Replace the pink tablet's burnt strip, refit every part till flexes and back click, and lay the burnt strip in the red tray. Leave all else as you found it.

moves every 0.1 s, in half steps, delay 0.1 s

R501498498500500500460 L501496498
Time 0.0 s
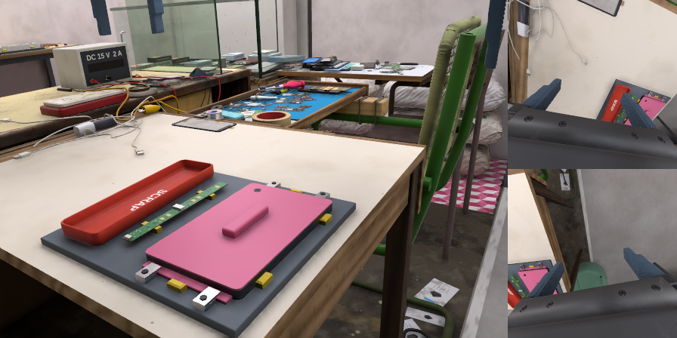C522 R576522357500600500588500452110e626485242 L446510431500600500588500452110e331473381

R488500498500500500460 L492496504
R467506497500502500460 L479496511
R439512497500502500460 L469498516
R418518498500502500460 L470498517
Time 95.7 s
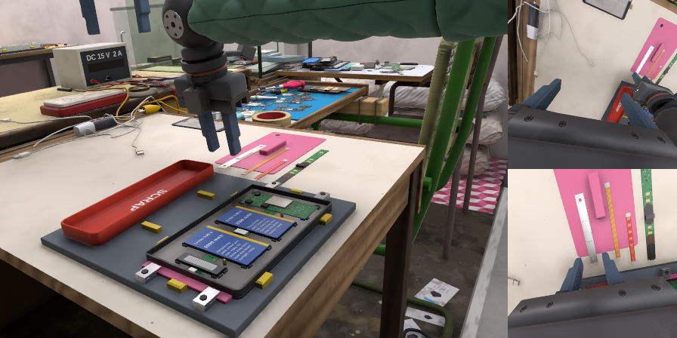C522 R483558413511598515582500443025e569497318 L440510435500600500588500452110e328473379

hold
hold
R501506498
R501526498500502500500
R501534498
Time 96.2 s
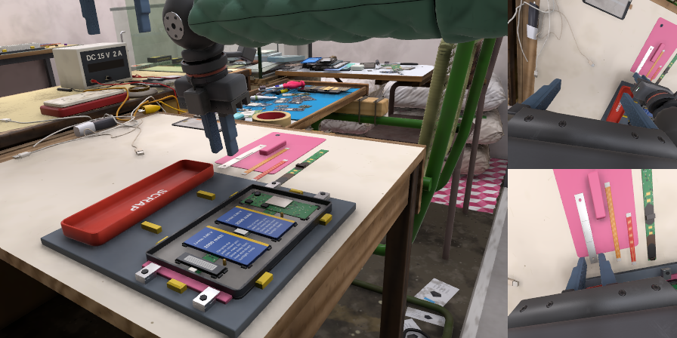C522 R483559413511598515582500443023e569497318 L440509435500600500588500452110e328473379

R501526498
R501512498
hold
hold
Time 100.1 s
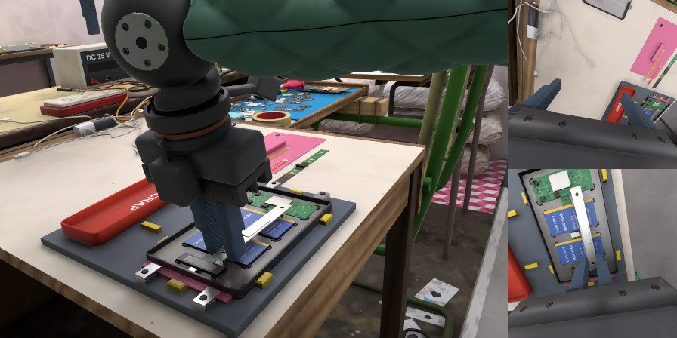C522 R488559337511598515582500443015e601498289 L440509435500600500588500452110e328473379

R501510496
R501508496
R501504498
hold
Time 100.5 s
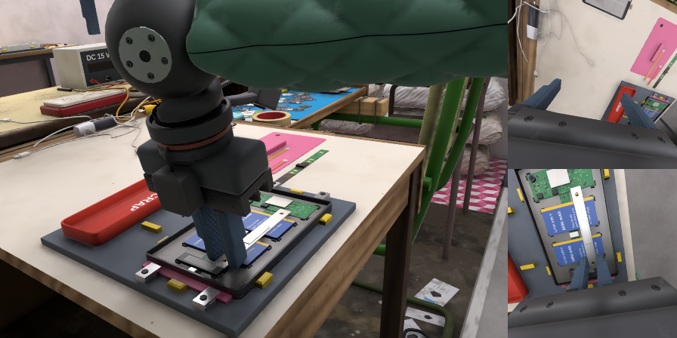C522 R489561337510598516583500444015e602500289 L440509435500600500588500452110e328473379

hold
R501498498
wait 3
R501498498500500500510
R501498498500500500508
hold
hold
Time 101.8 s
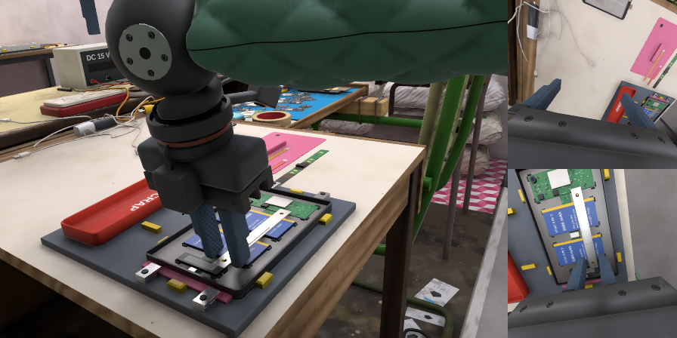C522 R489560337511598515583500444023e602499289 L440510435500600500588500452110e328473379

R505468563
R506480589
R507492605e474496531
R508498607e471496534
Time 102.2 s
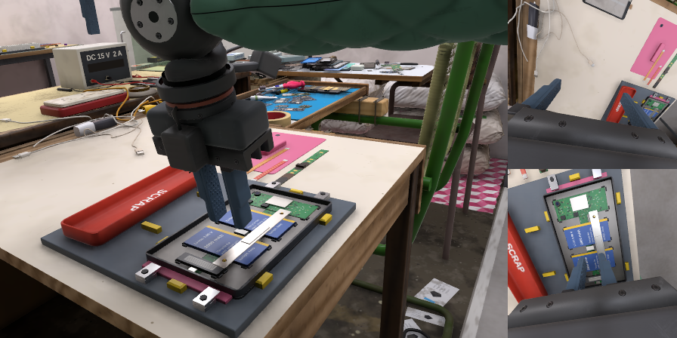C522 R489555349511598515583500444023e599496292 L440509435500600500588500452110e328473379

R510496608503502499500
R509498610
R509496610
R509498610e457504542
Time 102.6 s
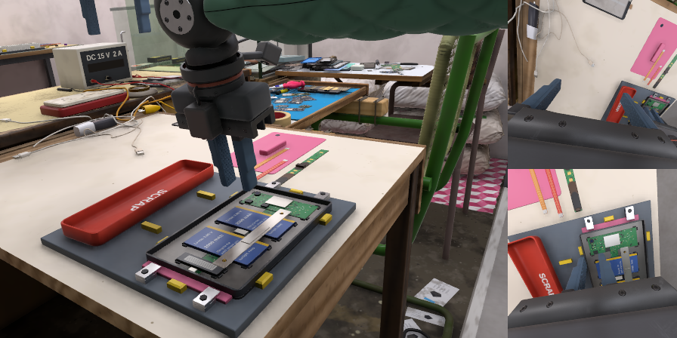C522 R491555372511598515582499443023e593495299 L440509435500600500588500452110e328474379

R510498608
R510496608
R507502596
R504514570
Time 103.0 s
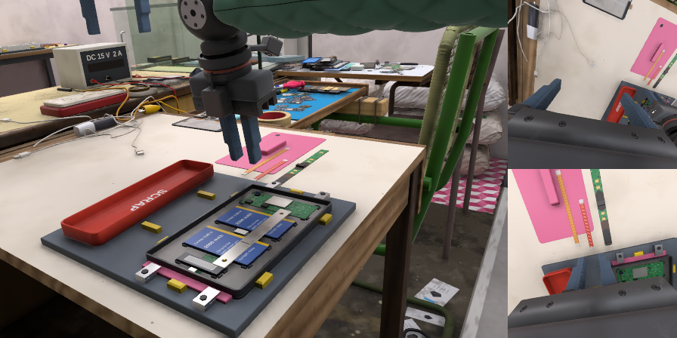C522 R493555395511598515582499443023e584496307 L440510435500600500588500452110e328474379

R504520542e470516523
R502512518
hold
hold
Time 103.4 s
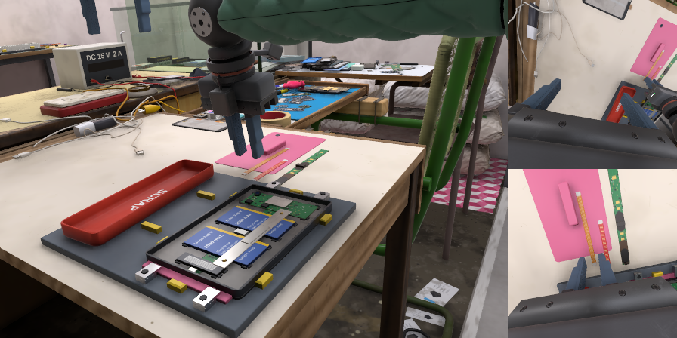C522 R494558406511598515582499443023e579497310 L440509435500600500588500452110e328472379

hold
R501498498500500500493
hold
hold
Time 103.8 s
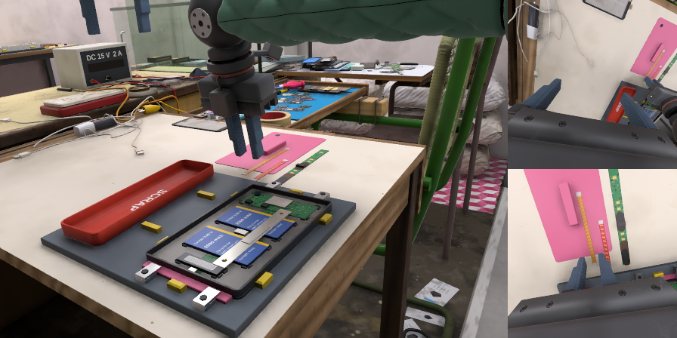C522 R493558406511598515582500443023e579497311 L440509435500600500588500452110e328473379

hold
R501504496
R499522496
R499534496500502500500
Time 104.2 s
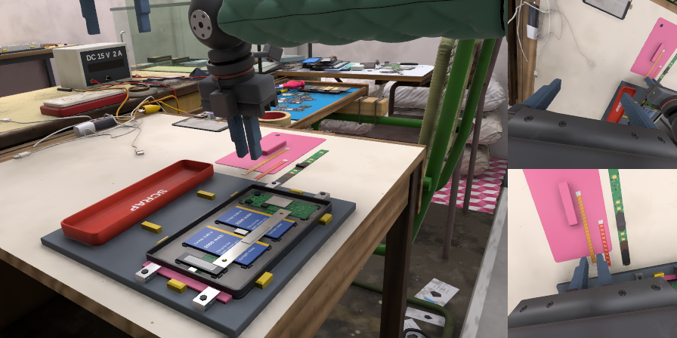C522 R494559406511598515582500443016e579497310 L440509435500600500588500452110e328473379

R501528498
R501516498
R501504498502500501500
hold
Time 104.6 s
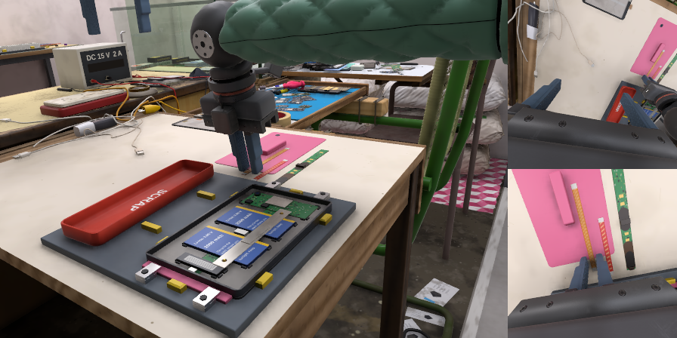C522 R494565406511598515582500443016e579501311 L440510435500600500588500452110e328473379

hold
hold
R499500497500500500484
hold
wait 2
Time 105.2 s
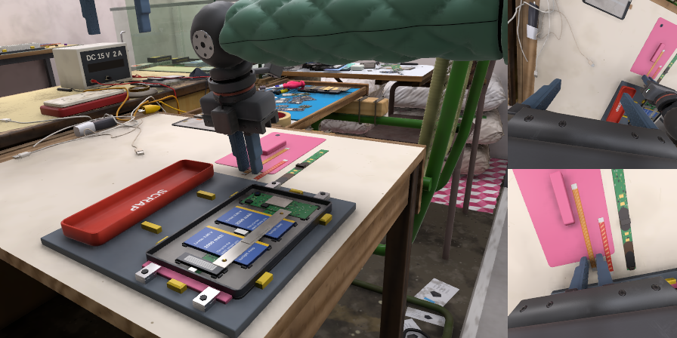C522 R493565406511598516582500443011e579501310 L440509435500600500588500452110e328473379

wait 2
R501494496
R501480496
R499462491
R495446473e503478499
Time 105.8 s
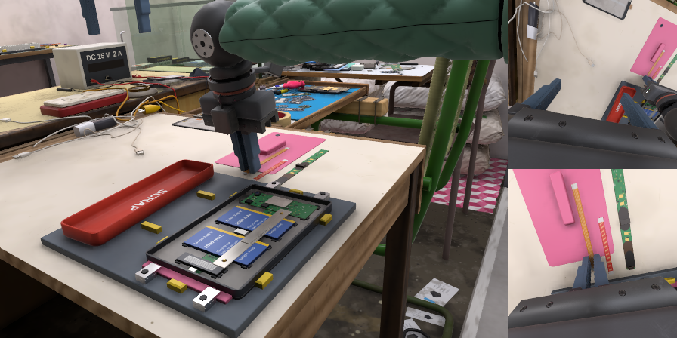C522 R494564406511598516582500443008e579501310 L440510435500600500588500452110e328473379

R491448448e514476490
R487468419e524486481
R483490400
R481494393
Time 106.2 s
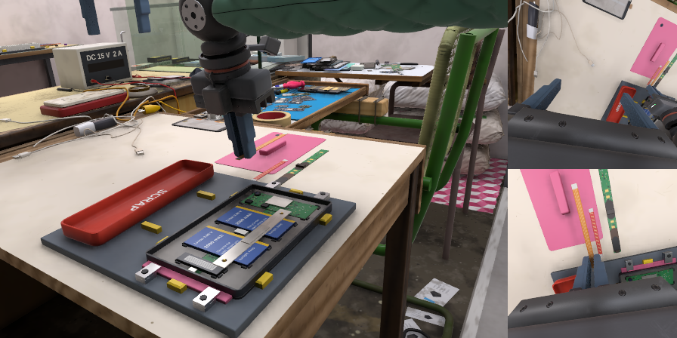C522 R492555396511598516582500443008e584495307 L440510435500600500588500452110e328474379

R479500388
R481498389e523508478
R480498391497498501500e520502480
R480498391
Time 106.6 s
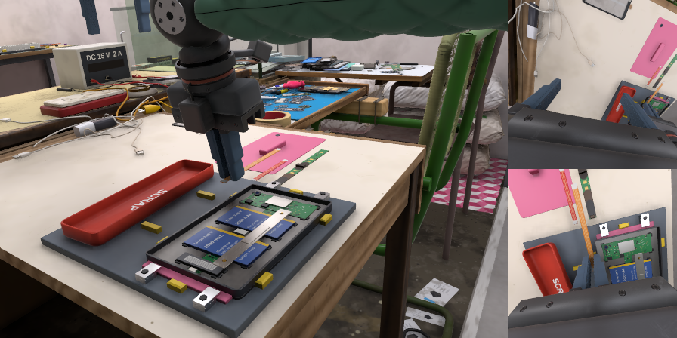C522 R488555374511598517582500443008e590496301 L440509435500600500588500452110e328474379

R480498391
R480500391
R482504402
R486516427
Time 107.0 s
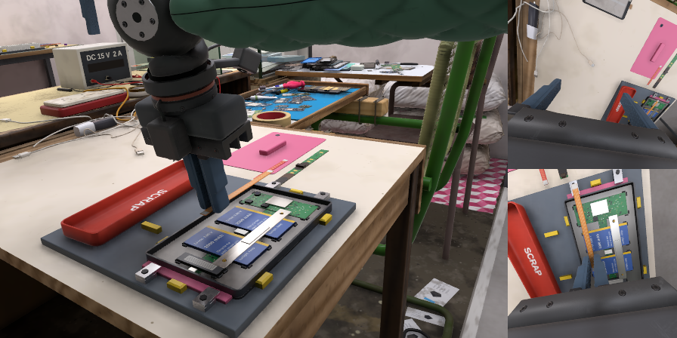C522 R484555352511598516582500443008e595496297 L440509435500600500588500452110e328473379

R494522459e501512498
R498514482e501508498
Le509500505
hold
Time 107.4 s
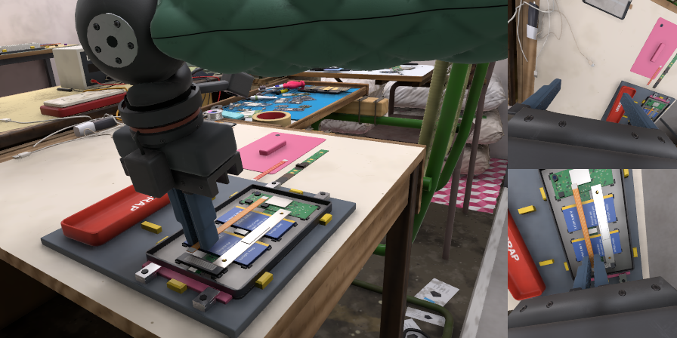C522 R482558342511598516582500443008e596498296 L440510435500600500588500452110e328473379

hold
hold
hold
hold
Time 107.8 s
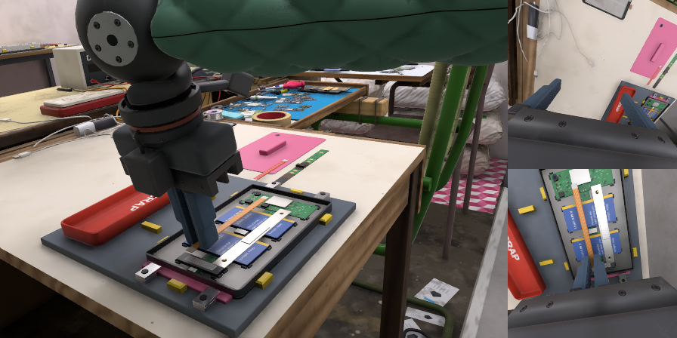C522 R482558342511598516582500443008e596499295 L440509435500600500588500452110e328473379

R499502496
R499508496
R501508496
R501504498
hold
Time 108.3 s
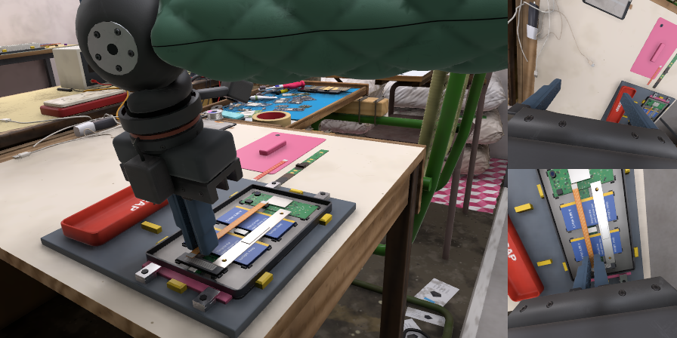C522 R482560341511598516582500443008e596500295 L440510435500600500588500452110e328473379

R501500498
hold
hold
R499498497500500500510
R499498497500500500508
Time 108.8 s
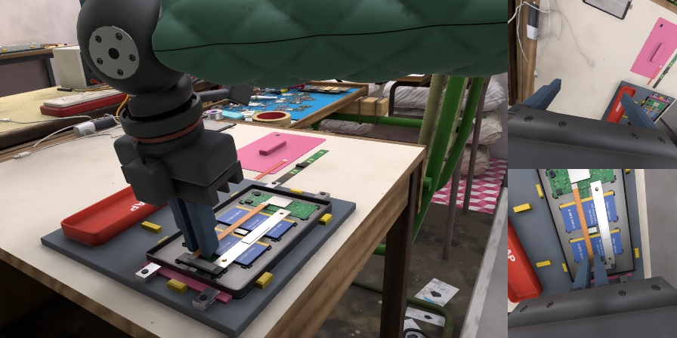C522 R482560342511598516583500443008e596500295 L440509435500600500588500452110e328473379

hold
hold
R501494498
R501486498
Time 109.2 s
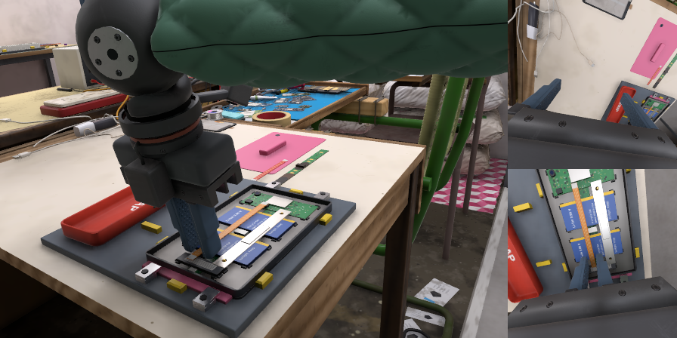C522 R482560341511598516583500443016e596500296 L440510435500600500588500452110e328473379

R503480503
R512482532e500490500
R521488565e496490505 Le509504505
R527492591
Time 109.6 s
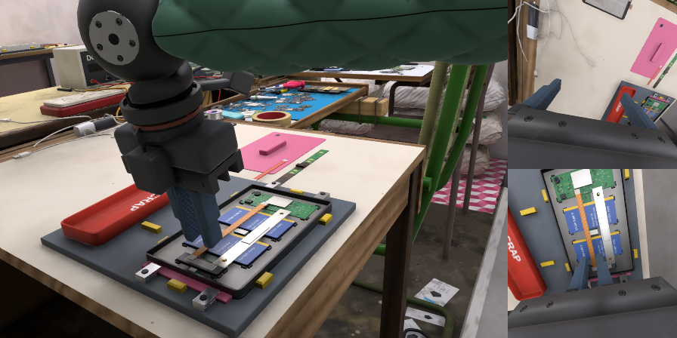C522 R483558344511598516583500444016e596498296 L440509435500600500588500452110e328472379

R531498603
R532492610
R533498608e480504520
R532498610e477502523
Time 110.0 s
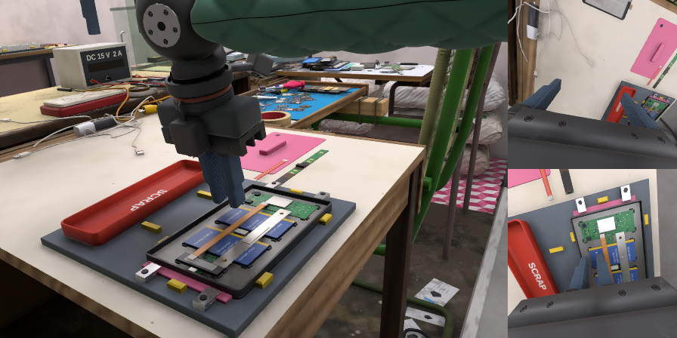C522 R489557365511598515582500443016e594497297 L440510435500600500588500452110e328473379

R533496608e473500526
R535496609e468504531
R532500605e465508532
R525500584
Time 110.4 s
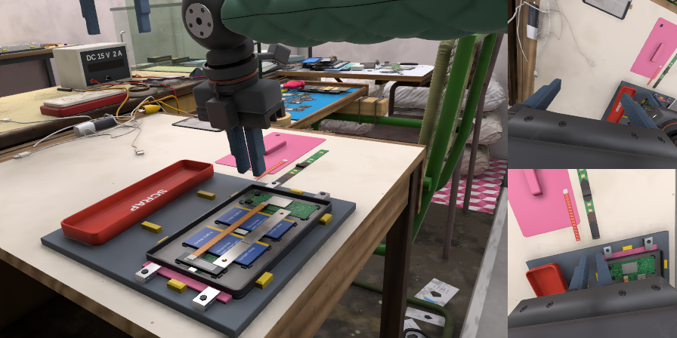C522 R495557388511598515582500443016e589497302 L440510435500600500588500452110e328473379

R519504560
R511504529
hold
hold
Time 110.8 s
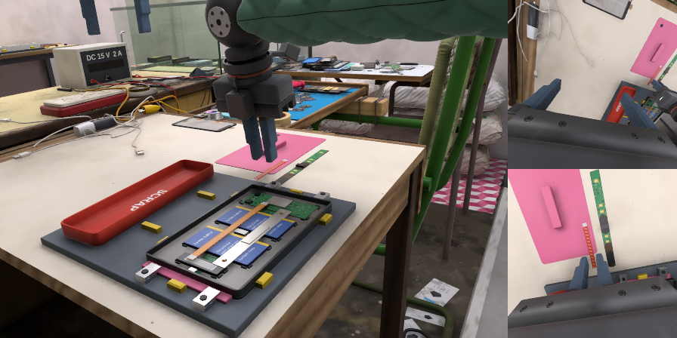C522 R500558402511598515582500443016e585497306 L440510435500600500588500452110e328472379

hold
R499518497 Le514516507
R499534497500502500500
R501536498
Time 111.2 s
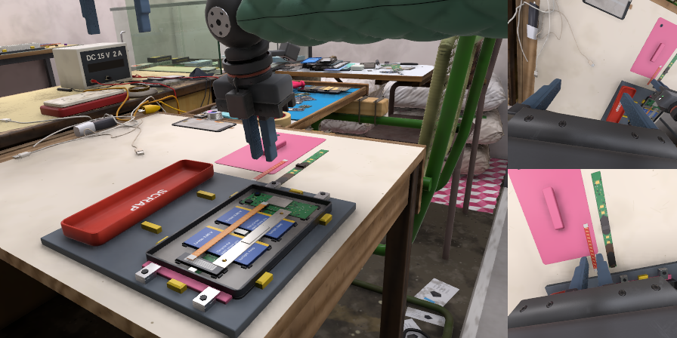C522 R499559402511598516582500443016e585498306 L440509435500600500588500452110e328472379

R500516500
hold
hold
hold
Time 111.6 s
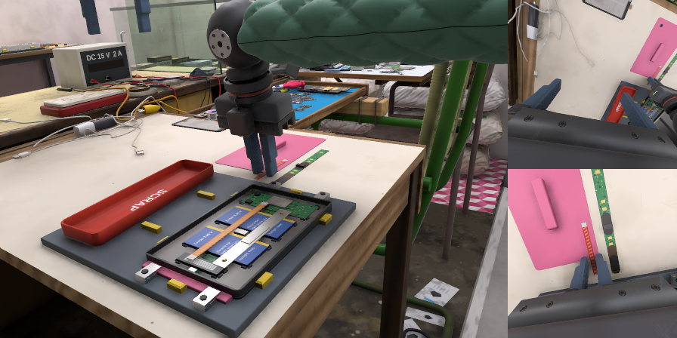C522 R499565402511598515582500443016e585502306 L440509435500600500588500452110e328473379

hold
R501498498500500500484
hold
hold
hold
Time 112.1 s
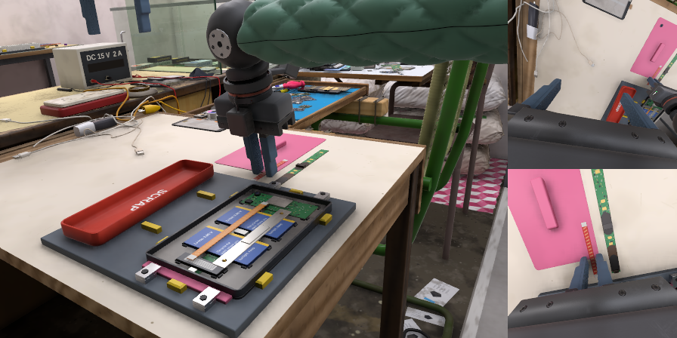C522 R499565402511598515582500443014e585502306 L440509435500600500588500452110e328473379

hold
hold
R501490496
R501476496
R497460490
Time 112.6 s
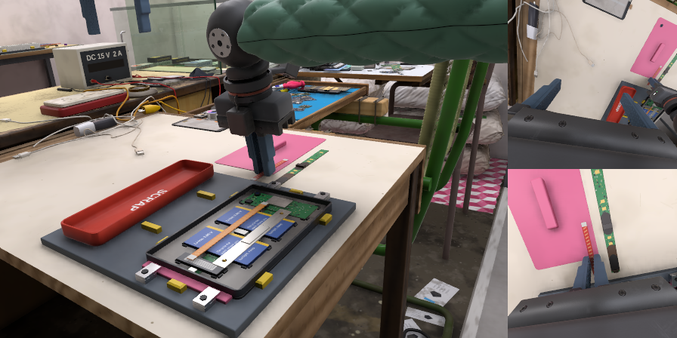C522 R499564402511598515582500443008e585502306 L440510435500600500588500452110e328473379

R492448476
R485452452e509482493
R478470426e516488487
R473490411e519498483
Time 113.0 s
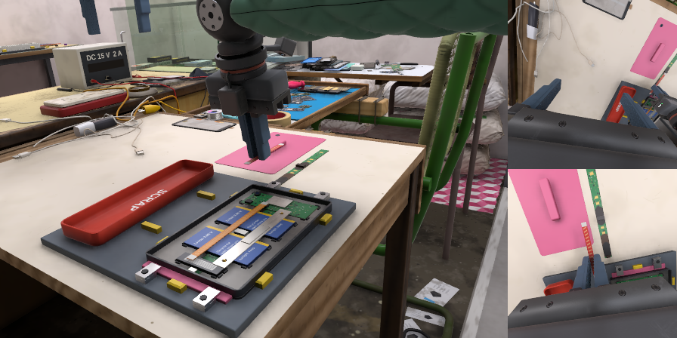C522 R497555395511598516582500443008e587497305 L440509435500600500588500452110e328473379

R470498402
R470498402
R471498404
R468500405e510506491
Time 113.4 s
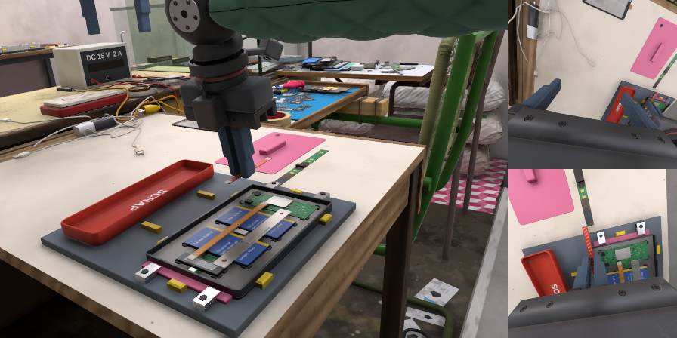C522 R491555376511598516582500443008e591497300 L440509435500600500588500452110e328474379

R469500404500498500500 Le509498505
R474506418
R484516445
R493524472497500501500
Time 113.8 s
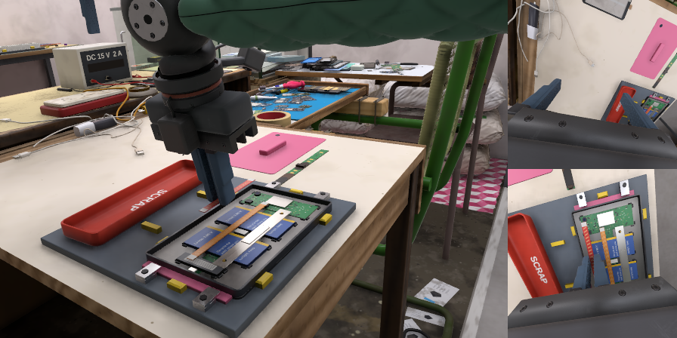C522 R485556358511598517583500444008e594496298 L440509435500600500588500452110e328473379

hold
R499500497
R499496497
hold
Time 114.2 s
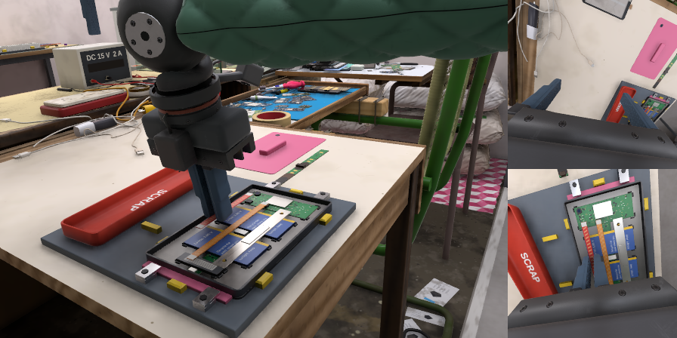C522 R485558357511598516582500443008e594499297 L440510435500600500588500452110e328473379

hold
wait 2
R501506498
R499512496
R499510496
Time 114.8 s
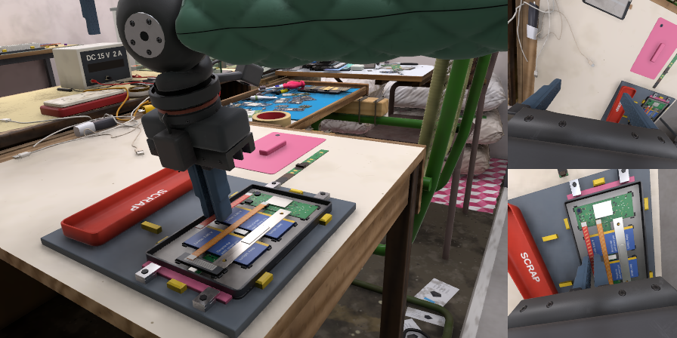C522 R485559357511598516583500443008e594499297 L440509435500600500588500452110e328473379

hold
R501498498
hold
R501498498500500500510
R501498498500500500508
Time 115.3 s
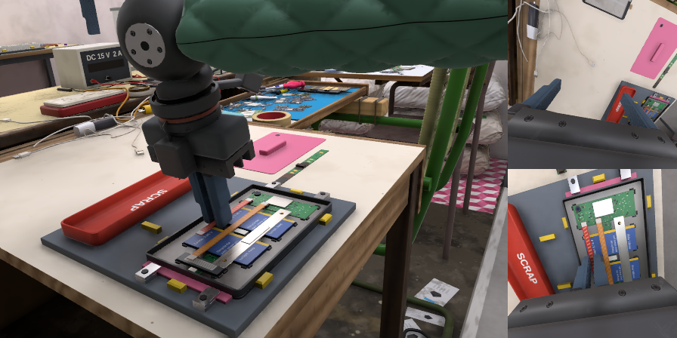C522 R485560356511598516583500444008e594500297 L440509435500600500588500452110e328473379

hold
hold
hold
R503488497497500503500
R506482496494500506500
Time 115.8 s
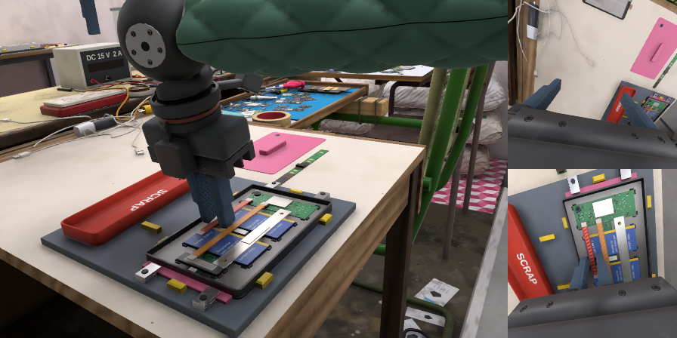C522 R485560356511598516583500444016e594500298 L440509435500600500588500452110e328473379

R510484495486500510500
R513494494481500512500
R515502495483500513500
R512508496486500510500
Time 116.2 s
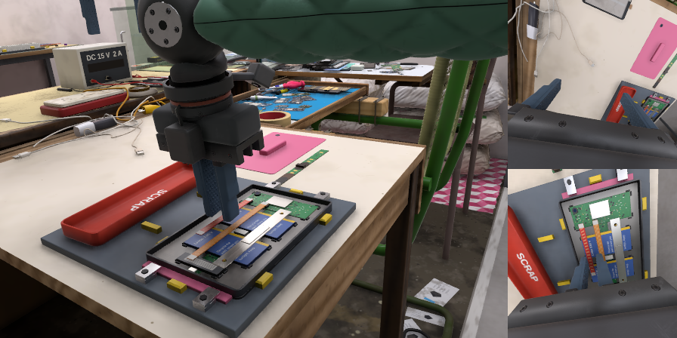C522 R486558356505600506583500444016e596501295 L440509435500600500588500452110e328473379

R506514496
R501518498
R499518497
R499524497
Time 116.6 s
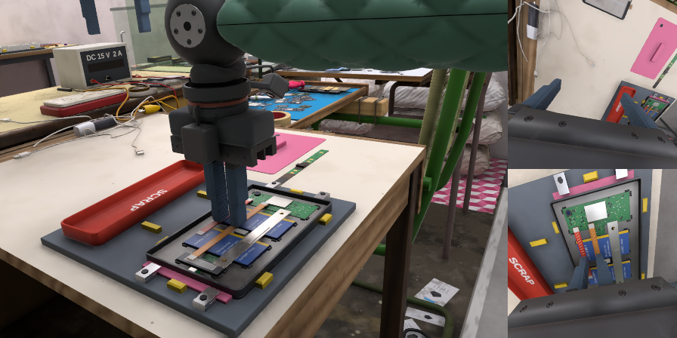C522 R488560356500600500583500444016e597504294 L440509435500600500588500452110e328473379

hold
R499520497
R499502497
R499484497
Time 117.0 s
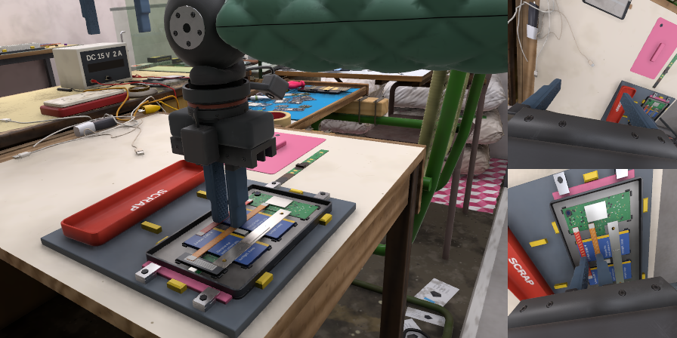C522 R488560356500600500583500444016e597504294 L440509435500600500588500452110e328473379

R499480497
R499484496
hold
R501496496
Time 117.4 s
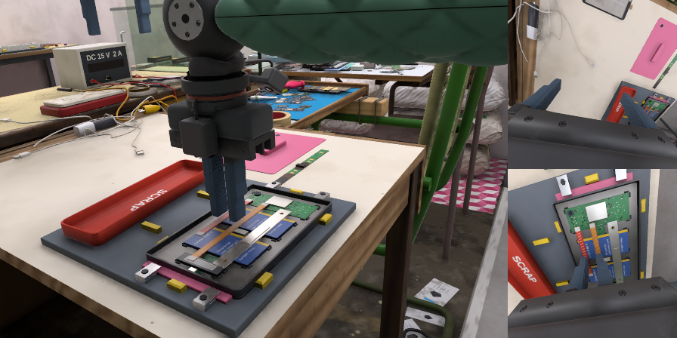C522 R488558356500600500583500444016e597503294 L440510435500600500588500452110e328473379

hold
hold
hold
hold
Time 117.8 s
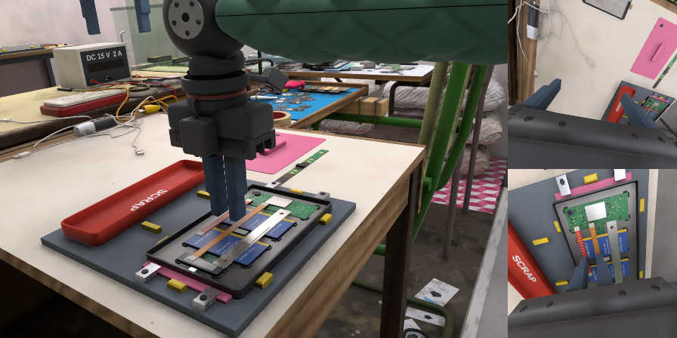C522 R488558356500600500583500444016e597503294 L440510435500600500588500452110e328473379

R501488498500500500514
R501480503
R507482528
R513492558
R519498583e478498524
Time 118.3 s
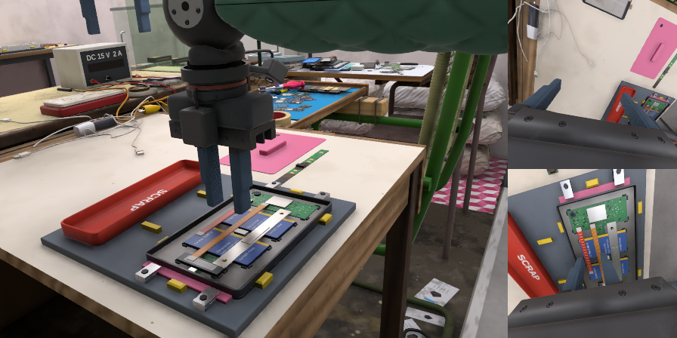C522 R488556358500600500583500444030e597502294 L440509435500600500588500452110e328473379

R521500595
R523500596
R523498596502500501500
R524498598
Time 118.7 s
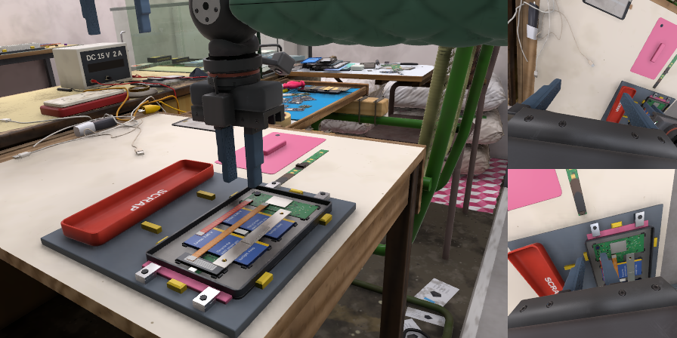C522 R492556377500600499583499444030e592501300 L440510435500600500588500452110e328473379

R522498597e458500538
R522500597e453502540
R522498597e451504540
R523498596e446502544
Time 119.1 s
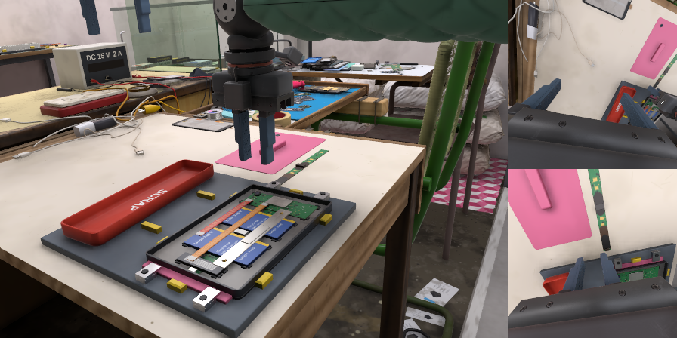C522 R497557397500600499583500443030e584501306 L440510435500600500588500452110e328473379

R523500596e441506545
R522498597e437506545
R520498592e432506546
R516502572e442508536
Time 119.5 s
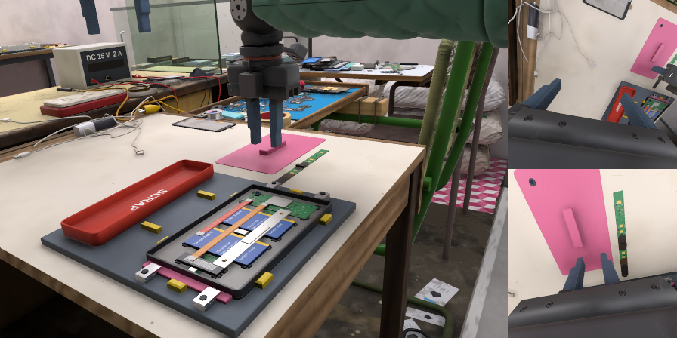C522 R501557418500600499583500444030e574500314 L440509435500600500588500452110e328473379

R512502549
R508502524
hold
hold
